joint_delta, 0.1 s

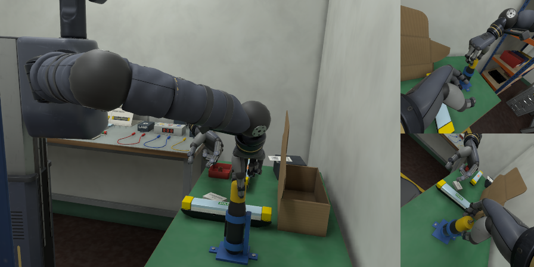R joints 102 61 -115 94 -51 54 116, 514 -260 182, 0 0 -100, 17 99 0, 33, tips 8 23 124, 25 70 125, 6 71 125, -10 42 56, -22 42 51. L joints 73 32 -94 113 54 -22 86, 424 -115 197, -38 -72 -58, -89 46 0, 24, tips 15 -20 124, 15 -74 126, 6 -43 74, -10 -40 66, -21 -39 59. Torso joints 725. Base. Camera 373 -1054 516, 5 97 -24, 100 -4 5

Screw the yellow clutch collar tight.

R506497507494508522488510t502492500i500508500m500509500r500500501l501499501 L500500500500501501500501t500500500i500500500m500500501r500500500l500500500 B500500500
